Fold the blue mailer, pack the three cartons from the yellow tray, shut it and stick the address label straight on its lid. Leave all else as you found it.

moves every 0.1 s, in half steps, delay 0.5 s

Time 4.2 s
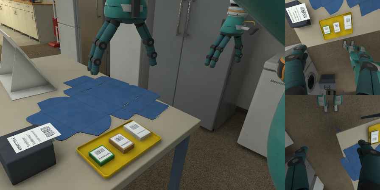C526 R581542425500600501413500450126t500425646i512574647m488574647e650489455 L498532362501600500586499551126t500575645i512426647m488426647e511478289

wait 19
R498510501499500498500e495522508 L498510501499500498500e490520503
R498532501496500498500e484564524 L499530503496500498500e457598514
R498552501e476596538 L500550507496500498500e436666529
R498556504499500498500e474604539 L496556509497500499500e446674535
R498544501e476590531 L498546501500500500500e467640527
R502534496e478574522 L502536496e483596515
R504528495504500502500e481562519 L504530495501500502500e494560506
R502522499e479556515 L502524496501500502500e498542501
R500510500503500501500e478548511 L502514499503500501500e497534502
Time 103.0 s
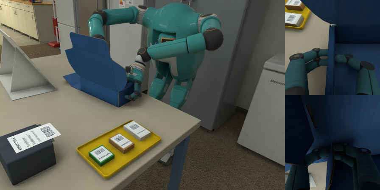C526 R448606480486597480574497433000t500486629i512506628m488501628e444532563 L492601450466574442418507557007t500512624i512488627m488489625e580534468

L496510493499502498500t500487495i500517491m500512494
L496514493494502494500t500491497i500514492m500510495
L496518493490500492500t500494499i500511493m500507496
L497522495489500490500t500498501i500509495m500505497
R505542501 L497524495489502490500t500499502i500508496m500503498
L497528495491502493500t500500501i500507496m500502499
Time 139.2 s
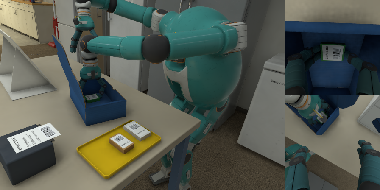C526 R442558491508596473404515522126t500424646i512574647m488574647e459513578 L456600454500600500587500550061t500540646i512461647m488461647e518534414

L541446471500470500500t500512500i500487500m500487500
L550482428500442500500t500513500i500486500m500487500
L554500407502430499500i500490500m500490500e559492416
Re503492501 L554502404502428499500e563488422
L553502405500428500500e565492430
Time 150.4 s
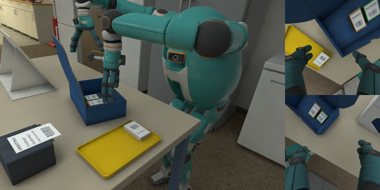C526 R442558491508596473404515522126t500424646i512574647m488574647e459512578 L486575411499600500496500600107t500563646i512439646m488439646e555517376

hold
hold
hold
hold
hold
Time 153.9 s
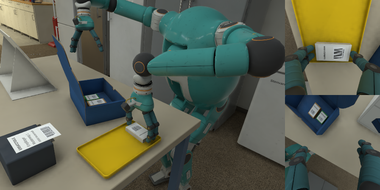C526 R442558491508596473404514522126t500424646i512574647m488574647e459512578 L509600396500600501431499572095t500554645i512443647m488442647e577524368

hold
L498506501
L497512502t500496500i500504500m500504500
L499510503t500495500i500505500
Li500505500m500504500
L500500500i500505500m500505500
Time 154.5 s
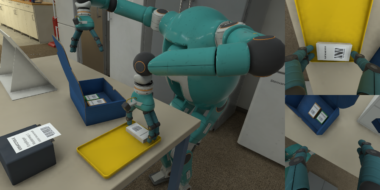C526 R442558491508596473404514522126t500424646i512574647m488574647e459512578 L510600395500600500431500572096t500557646i512444647m488444647e577524368

Lt500503500i500505500
Lt500502500i500501500m500500499
Lt500496500i500501500m500501500
Lt500492500i500504500m500504500
Lt500493501
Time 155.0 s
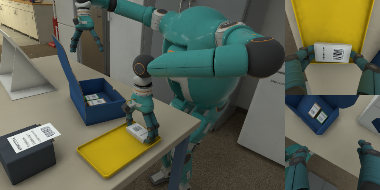C526 R442558491508596473404514522126t500424646i512574647m488574647e459512578 L510602396500600500431500572088t500553645i512448647m488448647e577525368

Lt500492500i500508500m500507500
hold
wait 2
Rt500505500i500496500m500496500 L500464500
Rt500512500i500488500m500488500 L498428501
Ri500489500 L492418507500510500500
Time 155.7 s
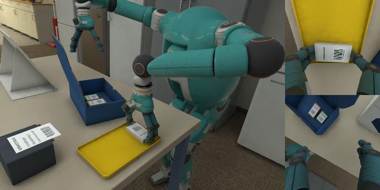C526 R442558491508596473404514522126t500424646i512574647m488574647e459512578 L510602396500600500431500572085t500553645i512450646m488450646e577525368

Rt500509499i500490499m500490499 L486426515500522500500
Rt500507499i500489499m500490499 L473436528500540500500
Rt500506500i500489500m500489500 L461444540499556498500e452480513
Rt500506500i500488500m500488500 L454454544499566498500e440486517
Rt500507500i500487500m500488500 L451464546502570499500e441492519
Rt500508500i500488500m500488500 L449478547502570499500
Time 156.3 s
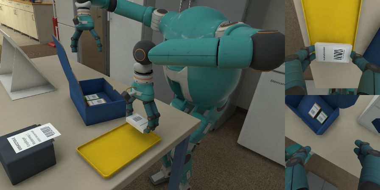C526 R442558491508596473404514522107t500437646i512561647m488561647e459512578 L508586397499600500437500578085t500553645i512451646m488450646e577519368

Rt500508500i500488500m500488500 L449492547500570500500
Rt500508500i500488500m500488500 L448500545500570500500
Rt500509500i500488500m500488500 L448502545500570500500
Rt500509500i500494500m500489500 L450502544500570500500
Rt500509500i500495500m500495500 L448502545500572500500
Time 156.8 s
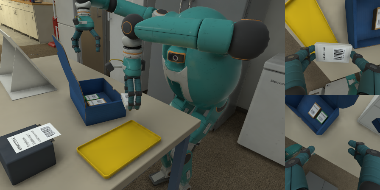C526 R442558491508596473404514522081t500446646i512544646m488546647e459512578 L497575408500600500487500599085t500553645i512451646m488450646e561516373

Rt500512500i500496500m500496500 L448502545500572500500
Rt500512500 L451506543500568500500
Rt500504499i500496499m500495499 L459520532500554500500
Rt500512496i500489497m500489497 L466536518500536500500
Rt500504499i500498500m500498500 L477554504501518502500
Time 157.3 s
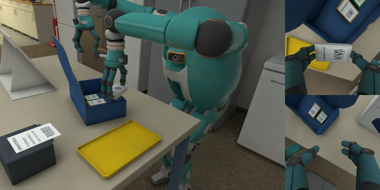C526 R442558491508596473404514522051t500460646i512530647m488528647e459512578 L482575422500600500557500582085t500553645i512451646m488450646e545519382

Rt500511498i500495499m500495499 L486564497
Rt500498502i500505502m500506502 L494566494
Rm500505501 L497562499
Ri500505501 L500554500e498520504
L499548498
